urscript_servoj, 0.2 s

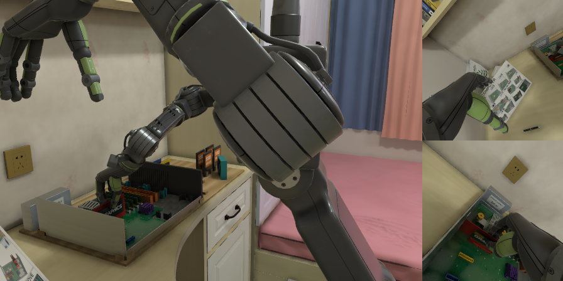R joints 72 14 -100 97 30 -84 102, 490 5 100, 6 0 -100, 99 -16 6, 3, tips 16 38 124, 24 56 125, 6 55 125, -10 42 56, -22 42 51. L joints 89 104 -41 120 104 -96 22, 284 430 473, 0 -2 -100, -100 0 0, 96, tips 15 12 123, 21 -106 124, 4 -106 125, -13 -107 122, -28 -104 102. Torso joints 458. Base. Camera -54 852 531, 27 -93 -25, -96 -28 -1
servoj([1.2564, 0.2497, -1.7490, 1.6946, 0.5243, -1.4674, 1.7847]) # right
rq_move(247) # right
set_thumb([0.016, 0.038, 0.124]) # right
set_index([0.024, 0.056, 0.125]) # right
set_middle([0.006, 0.055, 0.125]) # right
set_ring([-0.010, 0.042, 0.056]) # right
set_little([-0.022, 0.042, 0.051]) # right
servoj([1.5561, 1.8103, -0.7080, 2.0977, 1.8157, -1.6747, 0.3770]) # left
rq_move(0) # left
set_thumb([0.015, 0.012, 0.123]) # left
set_index([0.021, -0.106, 0.124]) # left
set_middle([0.004, -0.106, 0.125]) # left
set_ring([-0.013, -0.107, 0.122]) # left
set_little([-0.028, -0.104, 0.102]) # left
set_torso([0.458])
set_base([0.000, 0.000, 0.0000])

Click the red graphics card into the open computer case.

servoj([1.2496, 0.2488, -1.7531, 1.6910, 0.5100, -1.4550, 1.7859]) # right
rq_move(255) # right
set_thumb([0.017, 0.053, 0.118]) # right
set_index([0.022, 0.048, 0.123]) # right
set_middle([0.006, 0.048, 0.122]) # right
set_ring([-0.011, 0.041, 0.057]) # right
set_little([-0.021, 0.042, 0.051]) # right
set_base([0.000, 0.000, 0.0002])
